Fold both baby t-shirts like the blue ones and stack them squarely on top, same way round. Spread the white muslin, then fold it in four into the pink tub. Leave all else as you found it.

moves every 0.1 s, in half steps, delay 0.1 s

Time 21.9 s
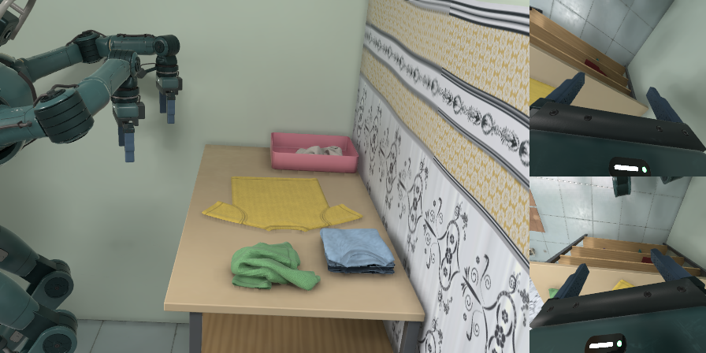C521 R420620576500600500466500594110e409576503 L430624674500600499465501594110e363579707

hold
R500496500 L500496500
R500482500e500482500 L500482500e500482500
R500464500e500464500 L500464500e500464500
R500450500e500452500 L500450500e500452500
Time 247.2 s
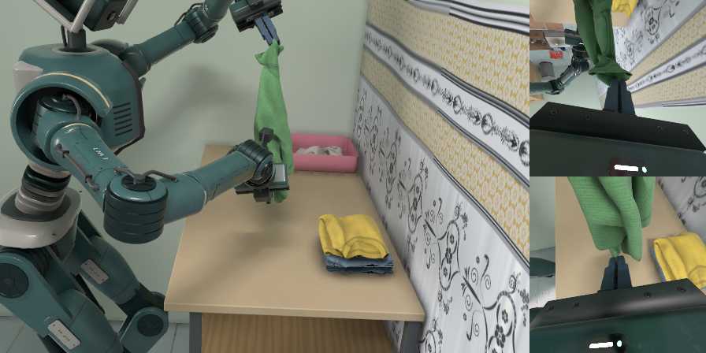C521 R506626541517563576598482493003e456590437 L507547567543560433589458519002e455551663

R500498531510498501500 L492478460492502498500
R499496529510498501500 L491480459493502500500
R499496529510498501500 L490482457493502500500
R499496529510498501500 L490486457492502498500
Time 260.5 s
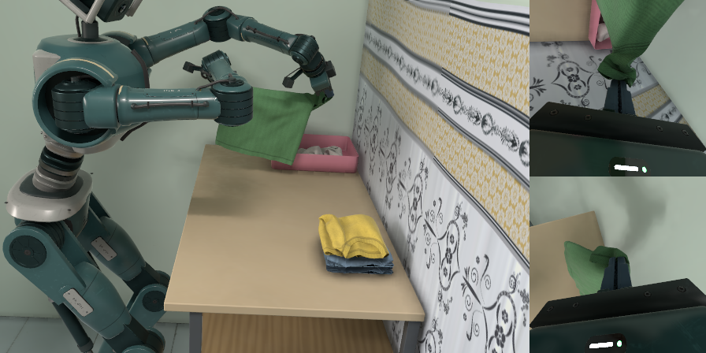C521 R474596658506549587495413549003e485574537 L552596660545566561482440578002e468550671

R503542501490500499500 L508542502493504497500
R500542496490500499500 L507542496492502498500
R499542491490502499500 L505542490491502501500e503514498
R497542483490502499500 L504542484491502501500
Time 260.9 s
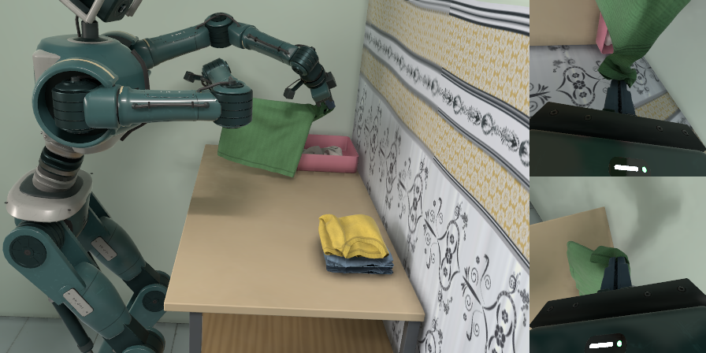C521 R475605658507554584495416555002e485575539 L554605660547568556483445582002e469555673

R498542478490500499500 L503540477491502501500
R498544471488500500500 L503542470490504499500
R498546466486500499500 L504546465488504500500
R498548459486502499500 L503550458489504502500
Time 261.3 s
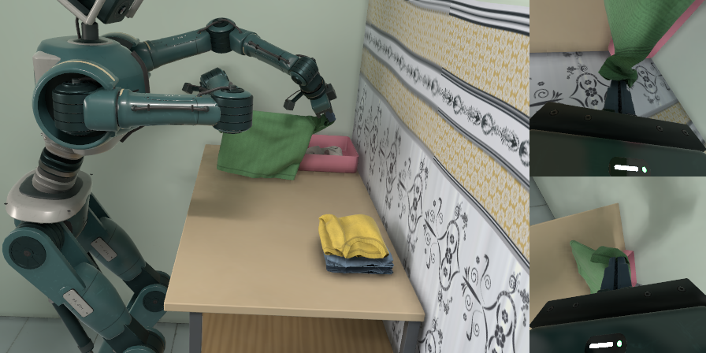C521 R474614653508561579495421561002e485578537 L555614655548572550485450585002e470558672

R499550452487502498500e503500470 L502550450487502501500
R499550444487500498500 L502548442488504500500
R499550442486500499500 L502550438488504500500
R498550440486500499500 L501550436488504500500e515520467
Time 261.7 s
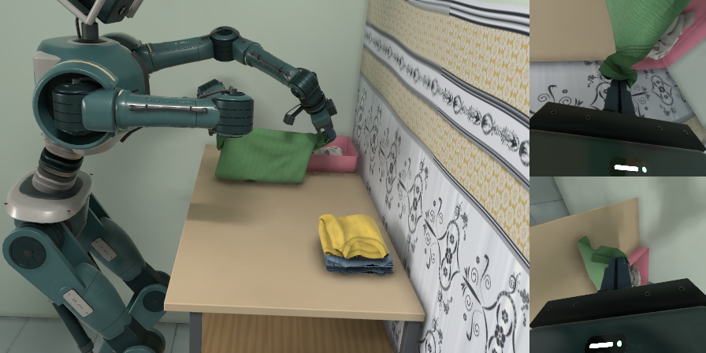C521 R474624643509568573495427568002e485578531 L555624644548576543487457590002e473564669

R498550440486502499500 L501550436487502501500e514520466
R498548440486502499500 L501546436487504501500e513526468
R498544443486500499500 L501544441489504502500
R499542444486500499500 L503542444489502502500
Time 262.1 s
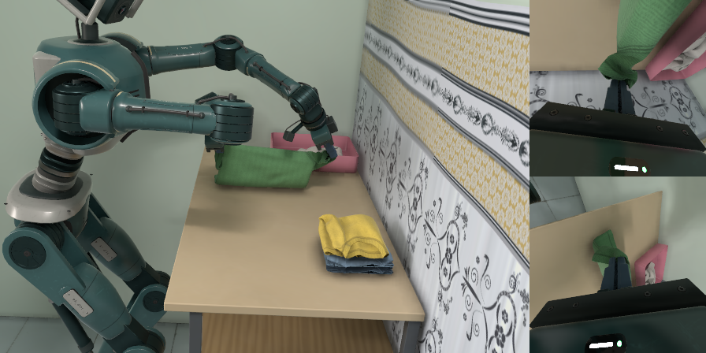C521 R474634630510574566496434575002e485580524 L555634631548580535490465593002e476569662

R500542446486502499500 L503542444489502502500
R498542447486502499500 L502540445489504502500
R498540447486500499500 L501540448489504502500
R498538447486500499500 L501536448489502502500
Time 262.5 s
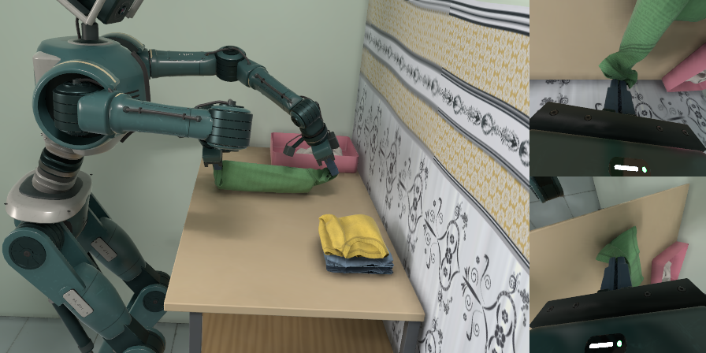C521 R473643619511580558496442581002e485581517 L556643620547583528492472596002e478575655

R498538447486500499500 L503536447490502504500
R498536447486500499500 L503536447490502504500e503522458
R498536447486502499500 L503536447489502502500
R498534447486502499500 L501534448489502502500
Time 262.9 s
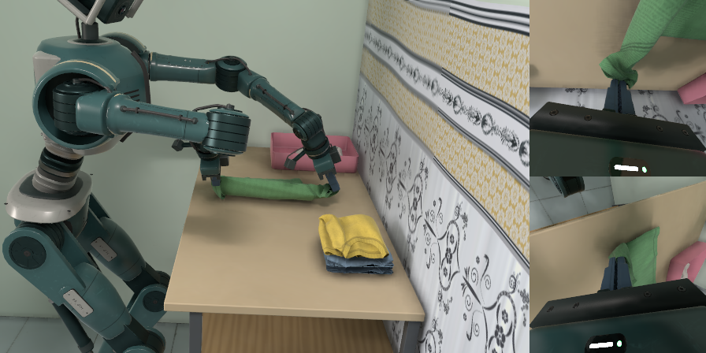C521 R473650608511586550496450586002e484582512 L556650609546586522493479597002e479581647

R499532452488500500500 L500532451489502502500
R499520468491500501500 L502518468494502501500
hold
hold
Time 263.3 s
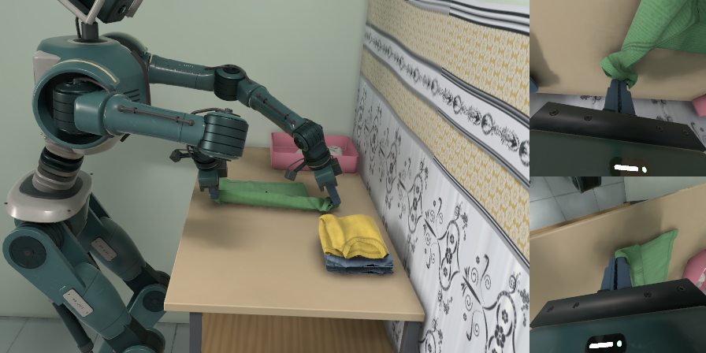C521 R473656600512589544496456590002e482582507 L556656601544588517495484599002e478586640

hold
hold
hold
R500500500500500500510 L500500500500500500507
R500500500500500500508
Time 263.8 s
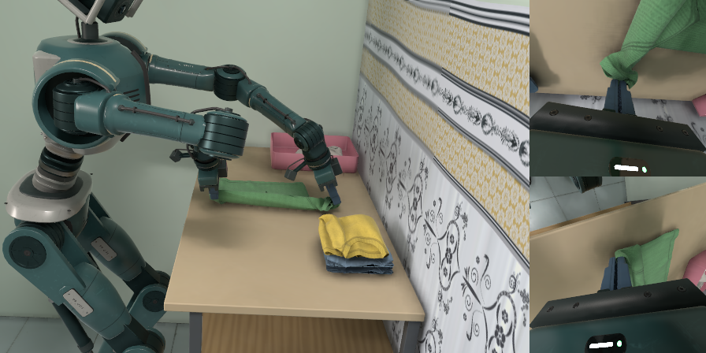C521 R473656600512589543496457590003e482582507 L556656601544588516495484599002e478586640

hold
hold
hold
hold
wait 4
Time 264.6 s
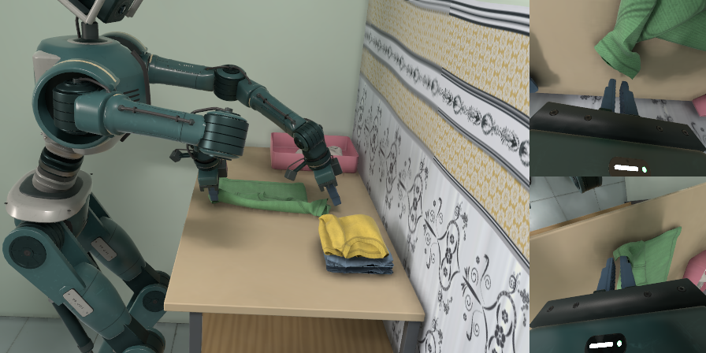C521 R473656600512589543496457590010e482582507 L556656601544588517495484599009e478586640

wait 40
R500500500500500500510 L500500500500500500511
hold
hold
hold
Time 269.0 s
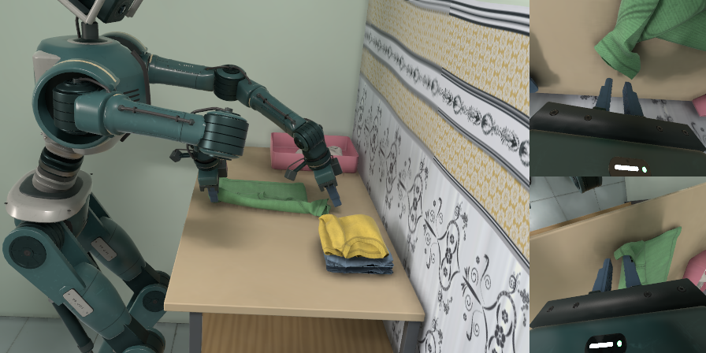C521 R473656600512589543496457590020e482582507 L556656601544588517495484599020e478586640

R500500500500500500510 L500500500500500500510
hold
hold
hold
R500498500501504502500 L502498499501504502500
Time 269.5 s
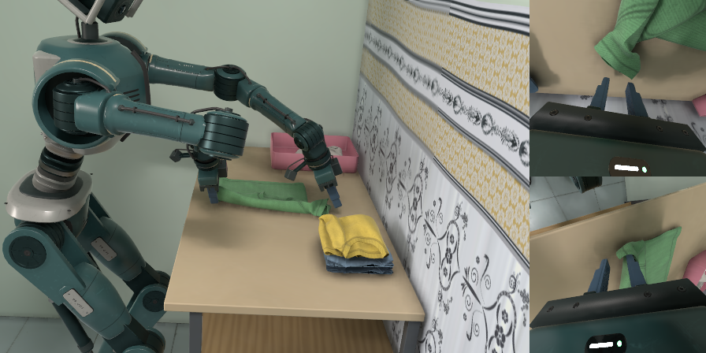C521 R473656600512589543496457590030e482582507 L556656601544588517495484599030e478586640

R499492498501512506500 L502492499505512504500
R498482497502518508500e499494494 L501482497509518506500
R498470497504520510500e498484489 L499470498510520508500
R495458496504520510500 L500458496510520508500
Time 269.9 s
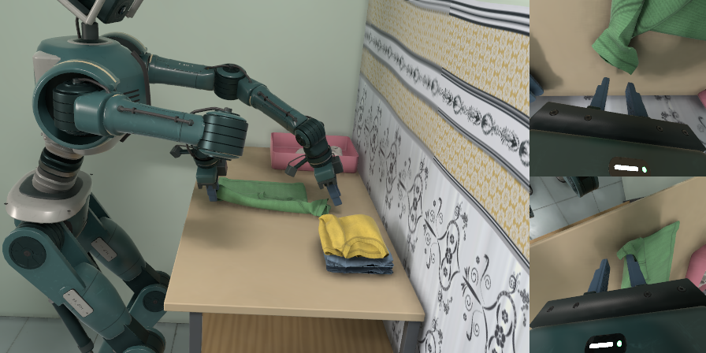C521 R473653600512589544506455589030e482582506 L556653600543589516505480598030e478585640

R494452494502522511500 L500450496510520508500
R495456496501518509500 L499458494510518508500
R496474498501510506500 L501476497
R500492500
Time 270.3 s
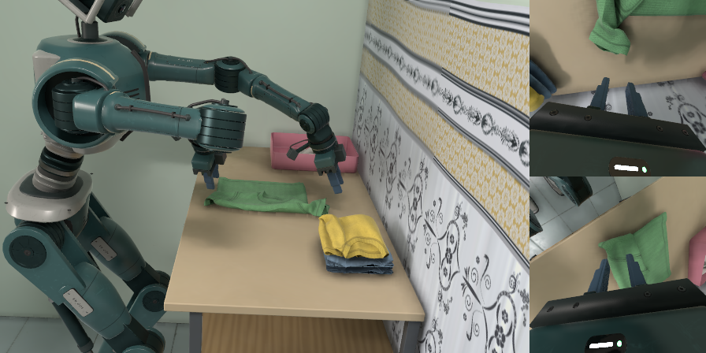C521 R472644599512589543521455587030e482578504 L556644599540590516519474595030e479580639

L501500502500500500500
hold
L499498503500502500500
R502500508500512504500 L495498508501512506500
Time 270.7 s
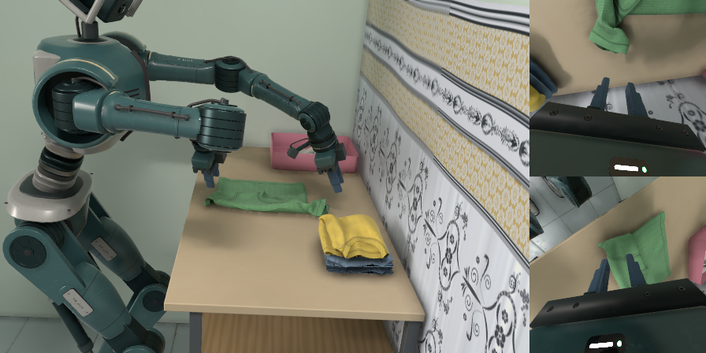C521 R472644599512589544522455586030e482578504 L556644600540590516520474595030e479580639

R503498517502526511500 L491496515503526512500
R505496523502532515500 L486498523505534516500
R506496525502532518500 L483498527505536516500
R505498527502534518500 L483498527505536516500e500492535
